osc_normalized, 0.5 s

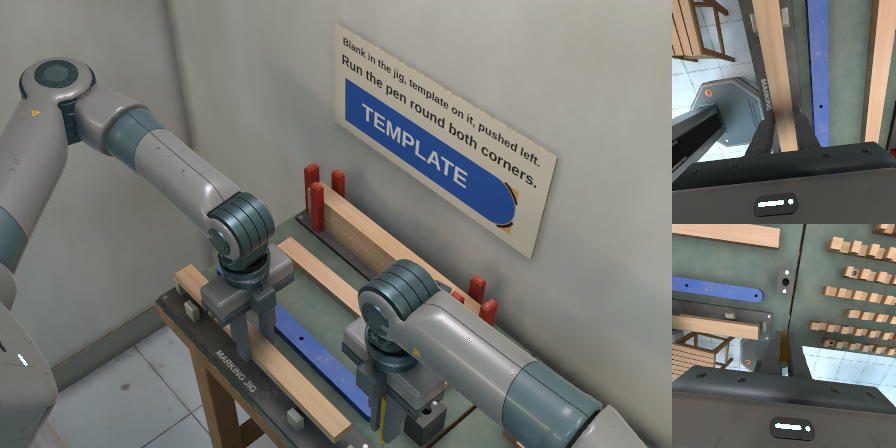R 480 -58 936, -2 0 -100, -1 -100 0, 12. L 459 202 867, 0 0 -100, 100 0 0, 33. Base. Camera 86 -416 1861, 46 52 -72, 75 -66 -1

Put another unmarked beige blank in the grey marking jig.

[0.000, 0.000, 0.000, 0.000, 0.000, 0.000, 1.00, -0.003, 0.002, -0.161, 0.000, 0.000, 0.000, 0.65, 0.000, 0.000, 0.000]
